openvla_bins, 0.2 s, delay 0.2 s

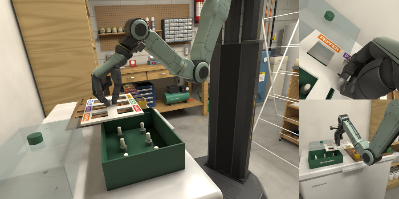R -140 3 592, 8 95 30, -96 15 -24, 3, tips 20 45 149, 31 67 150, 8 67 150, -14 51 68. Base. Camera 297, -8 -95 -30

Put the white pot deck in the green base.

150 137 100 128 128 128 0 128 128 128 128 128 128 128 128 128 128 128 128 128 128 128
